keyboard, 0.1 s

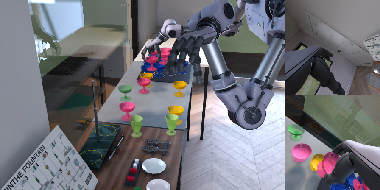R 50 601 1718, 1 100 -1, -98 1 21, 65, tips 15 9 124, 24 89 125, 5 89 125, -12 43 56, -28 39 51. L 104 286 697, -11 81 -57, 69 48 54, 96, tips 15 12 123, 26 -105 124, 5 -106 125, -16 -106 122, -40 -102 103. Base. Camera 762, -1 44 90, 100 1 0

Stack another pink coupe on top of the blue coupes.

R> a1 w23 e3 x15
